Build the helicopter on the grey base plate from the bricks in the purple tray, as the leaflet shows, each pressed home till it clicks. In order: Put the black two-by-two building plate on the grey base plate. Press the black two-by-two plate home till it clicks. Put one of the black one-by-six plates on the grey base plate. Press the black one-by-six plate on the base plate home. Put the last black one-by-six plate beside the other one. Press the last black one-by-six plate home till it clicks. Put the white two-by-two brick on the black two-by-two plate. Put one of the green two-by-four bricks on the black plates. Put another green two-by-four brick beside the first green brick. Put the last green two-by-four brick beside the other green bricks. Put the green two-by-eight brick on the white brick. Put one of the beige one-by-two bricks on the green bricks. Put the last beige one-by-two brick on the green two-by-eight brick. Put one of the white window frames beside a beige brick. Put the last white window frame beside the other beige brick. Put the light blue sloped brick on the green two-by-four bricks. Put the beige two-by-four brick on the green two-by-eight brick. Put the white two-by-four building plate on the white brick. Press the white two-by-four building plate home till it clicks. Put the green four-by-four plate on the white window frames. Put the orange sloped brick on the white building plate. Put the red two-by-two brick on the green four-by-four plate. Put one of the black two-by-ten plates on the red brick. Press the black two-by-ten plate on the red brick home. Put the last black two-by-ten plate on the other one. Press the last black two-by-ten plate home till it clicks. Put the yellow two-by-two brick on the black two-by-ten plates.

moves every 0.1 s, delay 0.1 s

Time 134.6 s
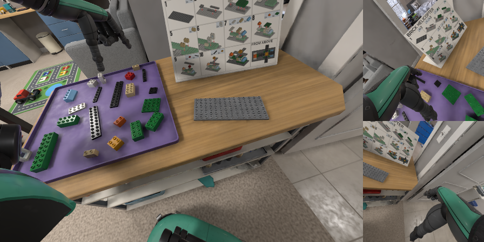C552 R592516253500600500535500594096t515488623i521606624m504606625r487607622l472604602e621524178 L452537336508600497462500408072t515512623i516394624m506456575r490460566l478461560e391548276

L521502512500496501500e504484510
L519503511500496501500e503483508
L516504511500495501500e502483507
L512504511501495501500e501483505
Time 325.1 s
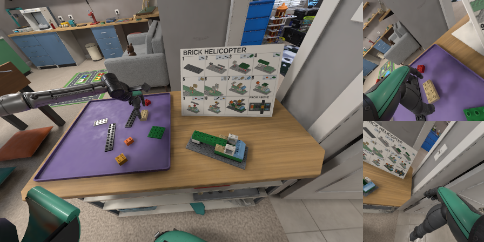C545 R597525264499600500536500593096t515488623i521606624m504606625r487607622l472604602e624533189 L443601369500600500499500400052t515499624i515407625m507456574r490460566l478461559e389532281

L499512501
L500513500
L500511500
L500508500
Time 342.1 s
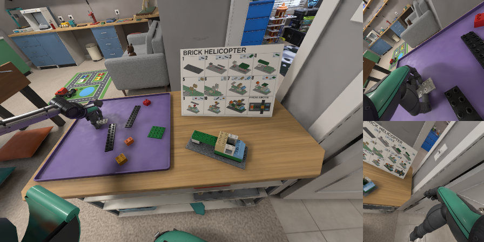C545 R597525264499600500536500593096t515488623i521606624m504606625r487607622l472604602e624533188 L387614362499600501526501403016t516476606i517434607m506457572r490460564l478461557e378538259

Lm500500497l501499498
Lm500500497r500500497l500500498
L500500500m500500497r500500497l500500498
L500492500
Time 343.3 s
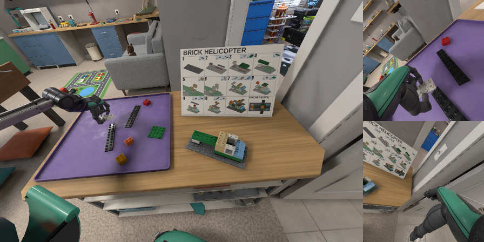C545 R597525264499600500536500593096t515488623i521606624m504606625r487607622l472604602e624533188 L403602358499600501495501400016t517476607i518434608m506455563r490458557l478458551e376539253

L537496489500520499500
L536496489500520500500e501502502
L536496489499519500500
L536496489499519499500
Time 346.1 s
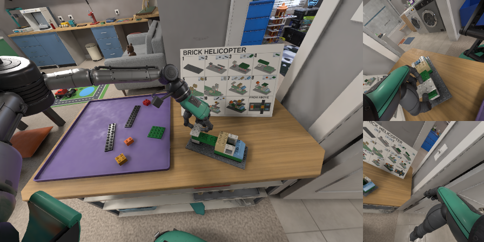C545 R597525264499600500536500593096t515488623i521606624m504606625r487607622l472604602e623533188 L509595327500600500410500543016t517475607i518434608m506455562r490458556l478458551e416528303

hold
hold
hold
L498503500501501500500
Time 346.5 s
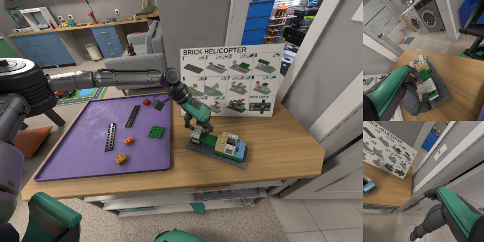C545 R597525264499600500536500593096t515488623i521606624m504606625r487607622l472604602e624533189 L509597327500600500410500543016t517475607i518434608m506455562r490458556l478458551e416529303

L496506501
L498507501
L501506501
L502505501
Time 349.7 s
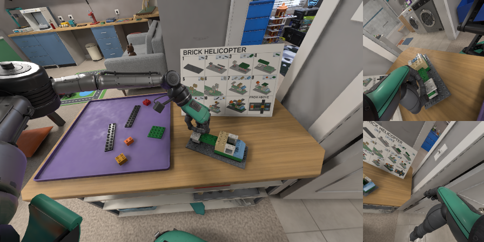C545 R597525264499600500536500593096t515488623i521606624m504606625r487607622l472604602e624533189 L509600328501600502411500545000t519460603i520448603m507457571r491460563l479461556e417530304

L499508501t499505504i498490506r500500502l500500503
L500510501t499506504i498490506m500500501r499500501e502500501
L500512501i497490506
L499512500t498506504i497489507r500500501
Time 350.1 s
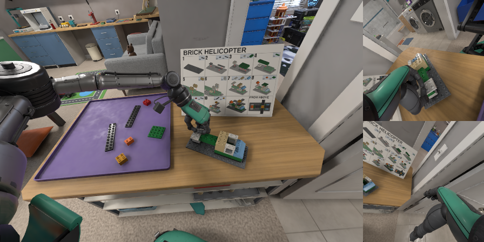C545 R597525264499600500536500593096t515488623i521606624m504606625r487607622l472604602e624533189 L509600328501600502411500545000t519462604i519445604m507457573r490460565l479461559e417530304

Lt498506505i497489508
Lt498505504i498492506
L499513500t499501501i499498503m500500499r500500499
Lt499498500i500501501m500500497r500500497l500500497
L498512500
L498509500t499497500m500500497r500500497l501500497
L498505500m500500497r500500497l501499498
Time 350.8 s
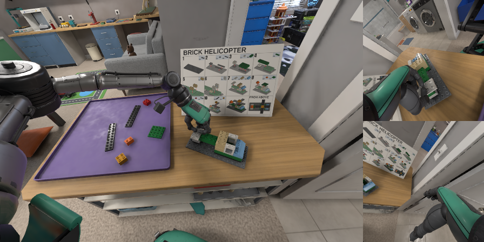C545 R597525264499600500536500593096t515488623i521606624m504606625r487607622l472604602e624533189 L509600328501600502411500545000t519462604i519444604m507457572r490460564l479461557e417530304

L498501500m500500497r500500497l501499498
L498498500l500500498
L499496500t499502501i499499502m499500500r499500500l501500500
L500493499t499505502i499496502m500500502r500500503l500501502
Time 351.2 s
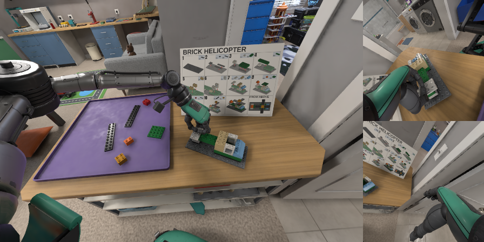C545 R597525264499600500536500593096t515488623i521606624m504606625r487607622l472604602e624533189 L508599328500600501411500545000t518460604i519445605m507457568r490460561l479460554e417530303

L500487499t499507503i499494502m500501504r500500504l500500503
L499481500t500506502r500499503l500500503
L494477502500499500500m500500502r500500502l500500503e494489496
L486477504499498500500m500499502r500500502
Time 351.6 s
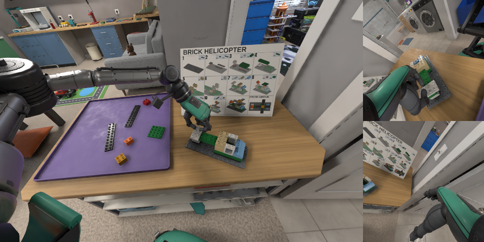C545 R597525264499600500536500593096t515488623i521606624m504606625r487607622l472604602e624533189 L508594327500600502411500545003t517466606i518439608m507458572r490460564l479460557e416528303

L471487508499496500500
L458501512499494500500t500503500i500498500
L452510513499493500500t499508501i499492500
L452513513500494500500t499513500i499487499e472505480
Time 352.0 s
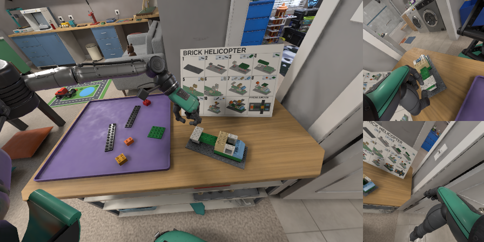C545 R597525264499600500536500593096t515488623i521606624m504606625r487607622l472604602e624533188 L494590332501600501408500539007t518469606i518437608m507457574r490460566l479460559e404529296

Re500500500 L453513513500494501500t498515502i498484502
L454513513499494501500i498489502
L456515512499494501500t499507502
L461520510500494500500
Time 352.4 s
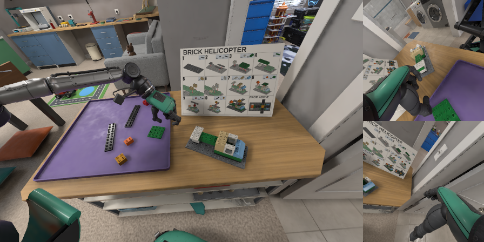C545 R597525264499600500536500593096t515488623i521606624m504606625r487607622l472604602e623533188 L476595336501600500405500531029t516484608i516422610m507457574r490460566l479460559e396530289

L472522508500496500500
L482523505500498501500
L492519503500499501500
L498513501
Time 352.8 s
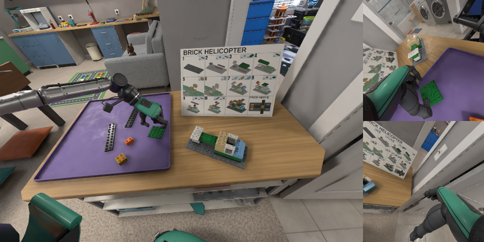C545 R597525264499600500536500593096t515488623i521606624m504606625r487607622l472604602e624533188 L463604340500600500403500525033t516486609i515420610m507457574r490460566l479460559e393533286

L500507500
hold
hold
hold
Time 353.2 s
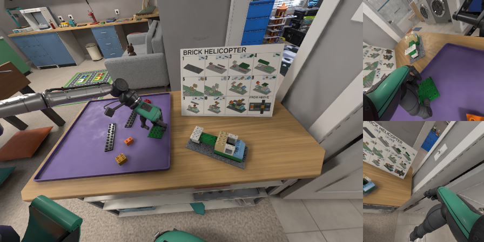C545 R597525264499600500536500593096t515488623i521606624m504606625r487607622l472604602e624533188 L463608340500600500403500525033t516487609i515420610m507457574r490460566l479460559e393534286

hold
L501502501
L502504503501499500500
L501506503
L500507502
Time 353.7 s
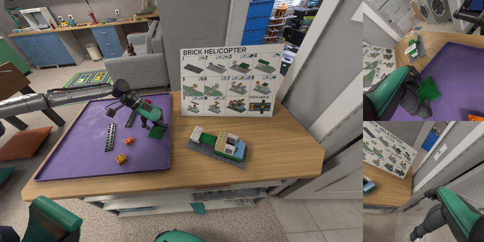C545 R597525264499600500536500593096t515488623i521606624m504606625r487607622l472604602e624533188 L463609341500600501403500524033t516487609i515420610m507457574r490460566l479460559e393534287

L500507500
L500505500t500497498i500503498
L500503500t501495498i501505498
L500503500
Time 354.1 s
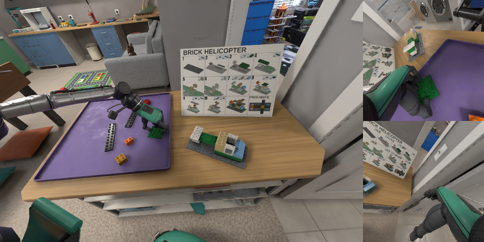C545 R597525264499600500536500593096t515488623i521606624m504606625r487607622l472604602e624533188 L463612341500600501403500524031t516485608i516422609m507457574r490460566l479460559e394535287

Lt500499500i500499500
Lt500496500i500503499r500499499
Lt500491499i501508498m500500497r500500497l500500497
Lt501488498i502511497
Lm500500497r500500497l501500497
Lm500500497r500500497l501499498
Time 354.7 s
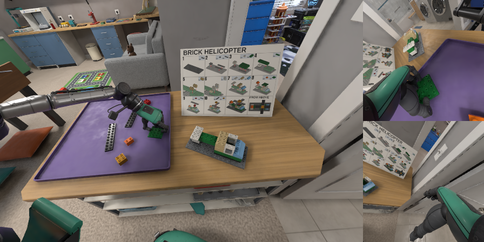C545 R597525264499600500536500593096t515488623i521606624m504606625r487607622l472604602e624533188 L463612342500600501403500524030t516484608i516423608m507457571r490460563l479460557e394535287

L500500500m500500497r500500497l501499498
L500493499m500500497r500500497l500500498
L502483499m500500497r500500497l500500498
L509475497500501500500
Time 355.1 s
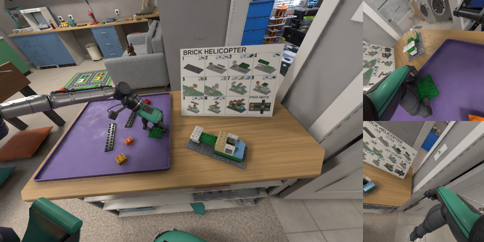C545 R597525264499600500536500593096t515488623i521606624m504606625r487607622l472604602e624533188 L463611341500600501403500524030t516484608i516422608m507457568r491460560l479460554e394535287

L519473493500502500500i501511497m500500497r499499498l500499498e502491502
L531477488500503500500e507490507
L540481484500504500500
L545486482499505500500m500499498r500499499l500499499
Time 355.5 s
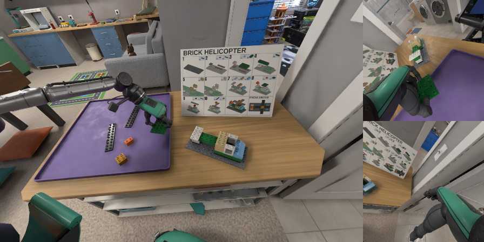C545 R597525264499600500536500593096t515488623i521606624m504606625r487607622l472604602e624533188 L471601339500600501404500526029t516484608i516423608m507456565r490459558l479459552e395532288

L547488482499505500500
L547489482500505500500e522493518
L547489481500505499500m500499500r500499499e526491519
L547488482499504499500e526491517
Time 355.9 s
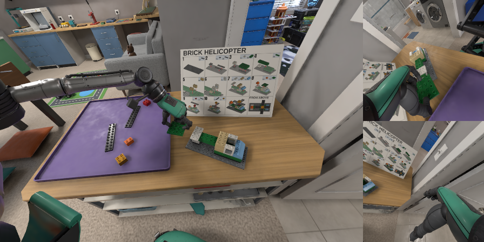C545 R597525264499600500536500593096t515488623i521606624m504606625r487607622l472604602e624533188 L491595331499600501406499533030t516484608i516422608m507456563r490459557l478458551e403529295

L548488482500504500500e529493517
L547489482500505500500e533494517
L546489482500505499500e534493515
L545489483500505499500e535492513
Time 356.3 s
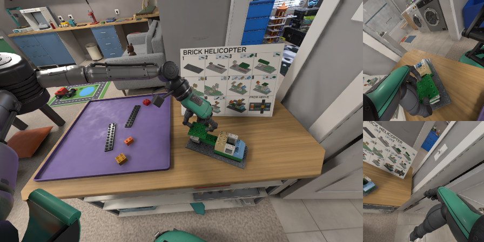C545 R597525264499600500536500593096t515488623i521606624m504606625r487607622l472604602e624533188 L512590323499600500408499540030t516484608i516422608m507455563r490458556l478458551e416525303

L542492484500504500500e535495511
L535498486499503499500e529499508
L526503490500503499500
L514509494
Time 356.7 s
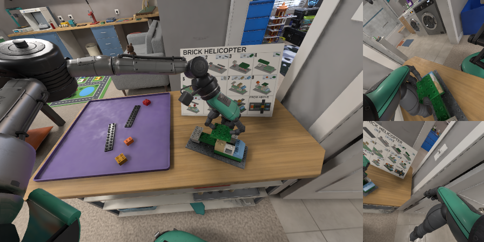C545 R597525264499600500536500593096t515488623i521606624m504606625r487607622l472604602e623533188 L530587316500600499411500546030t516484608i516422608m507455563r490458556l478458551e430523308

L505510498
L500507500
hold
hold
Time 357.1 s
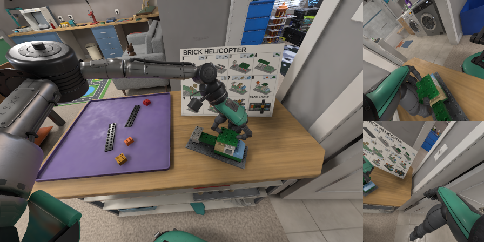C545 R597525264499600500536500593096t515488623i521606624m504606625r487607622l472604602e624533188 L534591315500600500412500547030t516484608i516422608m507455563r490458556l478458551e434525309

hold
L498503500
L496506500500501500500
L498506500501501500500
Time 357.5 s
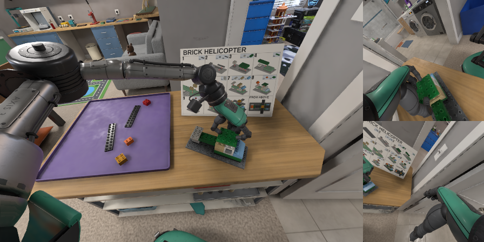C545 R597525264499600500536500593096t515488623i521606624m504606625r487607622l472604602e623533188 L533592315500600500412500547030t516484608i516422608m507455563r490458556l478458551e434525309

L501505500501501500500
L502504500
L502503500
L501502500
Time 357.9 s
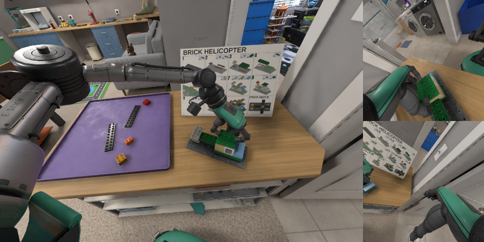C545 R597525264499600500536500593096t515488623i521606624m504606625r487607622l472604602e624533188 L533594315500600501412500548030t516484608i516423608m507455563r490458556l478458551e435527309

L500502500
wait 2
L500504500
L500505500500500501500
L500507500
L500510500501500501500
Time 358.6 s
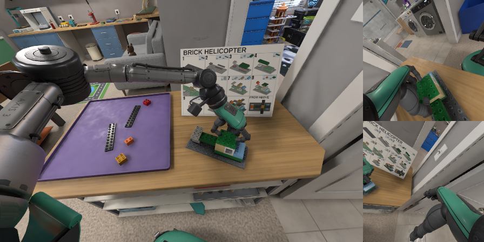C545 R597525264499600500536500593096t515488623i521606624m504606625r487607622l472604602e624533188 L534594315500600501412499548030t516484608i516423608m507455563r490458556l478458551e435527309

L500512500501500502500
L499514500
L499516500500500502500
L499518500
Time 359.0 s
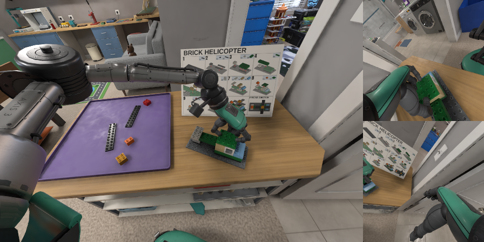C545 R597525264499600500536500593096t515488623i521606624m504606625r487607622l472604602e624533189 L534595316499600502412498548031t517485607i516423607m507455563r490458556l478458551e436527310

L499520500e504504501
L499519500
hold
hold
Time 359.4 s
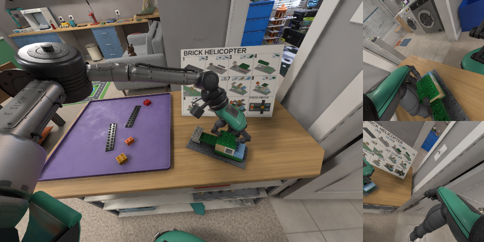C545 R597525264499600500536500593096t515488623i521606624m504606625r487607622l472604602e624533189 L534596316498600503412497548031t517485607i516423606m507455563r490458556l478458551e437526310

hold
L499515500
L499511500
L499506500498500499500
L498503501497500497500t500491499i501507499r500499500
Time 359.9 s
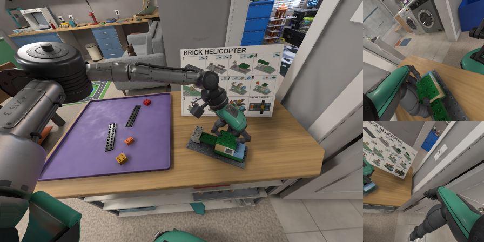C545 R597525264499600500536500593096t515488623i521606624m504606625r487607622l472604602e624533189 L534596315498600503412497548031t517485607i516423606m507455563r490458556l478458551e437526310

L499502501t500497500i500503500
Lt500501501i500500499r500501500
Lt500503502i500499501r500501500
hold
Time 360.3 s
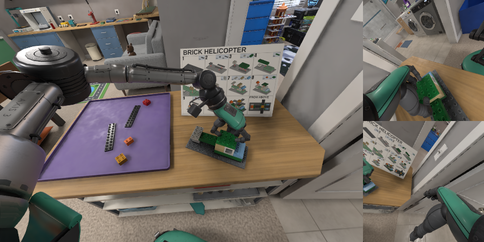C545 R597525264499600500536500593096t515488623i521606624m504606625r487607622l472604602e624533188 L534595315500600501412500548031t517485607i516422608m507455563r490458556l478458551e435527309

L499503500t500502503
L499503500t499504504i499498502
L499501500t499505506i499497504
L499500500t499506505i500499503
L499500501t498508507i500497506m500501503r500501502l500501502
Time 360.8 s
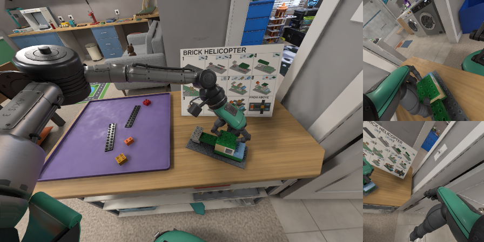C545 R597525264499600500536500593096t515488623i521606624m504606625r487607622l472604602e624533188 L534594315500600501412500548033t516485611i515419611m507455563r490458556l478458551e435527309

L498501501t498509506m500501506r500501504
L498501501t497508504i500497503l501502505
L498502501t498508502i500499501m500500506r500501506l500501504
L499499501t500504500m500500505l500500503
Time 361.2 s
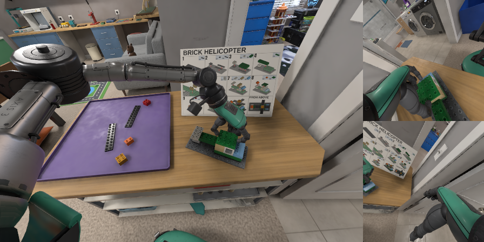C545 R597525264499600500536500593096t515488623i521606624m504606625r487607622l472604602e624533188 L533594315500600501412499548041t514492617i515416616m507456569r490459560l479460555e435526309

L500492500t501498499m500501505r500500504l500500503
L500488499r500500502l500500502
L500487499r500500502
L500487500e500492499
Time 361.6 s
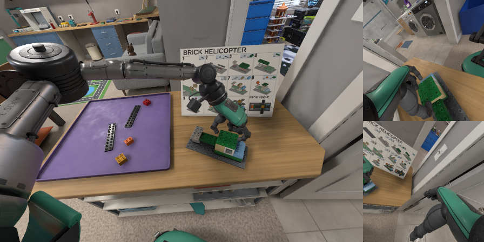C545 R597525264499600500536500593096t515488623i521606624m504606625r487607622l472604602e624533188 L533590315500600501412500548040t515491616i515416616m507457574r490460565l478460558e434526309

L500489500l501501501
L500493500
hold
hold
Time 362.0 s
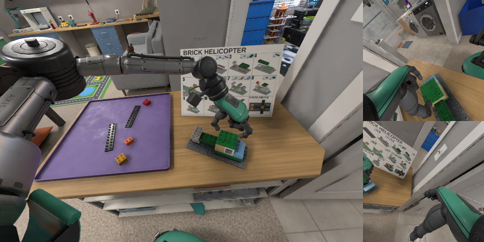C545 R597525264499600500536500593096t515488623i521606624m504606625r487607622l472604602e624533188 L533587315500600500412500548040t515491616i515416616m507457574r490460566l479461559e434523308

hold
Lt501500500i500499501
Lt501504504i499494505
Lt503511507i499486508
Lt500518507i500484506
Lt498515503i501487502
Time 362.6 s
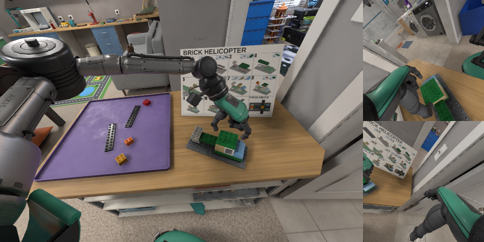C545 R597525264499600500536500593096t515488623i521606624m504606625r487607622l472604602e624533188 L533587315500600500412500548053t517499621i514405623m507457574r490460566l479461559e434523308

Lt500509501i501493500
Lt500504499
hold
hold
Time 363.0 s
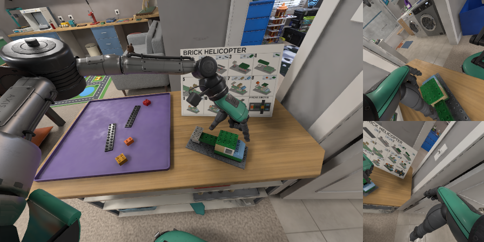C545 R597525264499600500536500593096t515488623i521606624m504606625r487607622l472604602e624533188 L533587315500600500412500548071t516512623i515394624m507457574r490460566l479461559e434523308

L491498501500497500500t499492502i500505502
L481496503500493500500t500487502i500510502
L469498505500489500500t500486501i500511501
L461501506500486500500i500512500e460495486
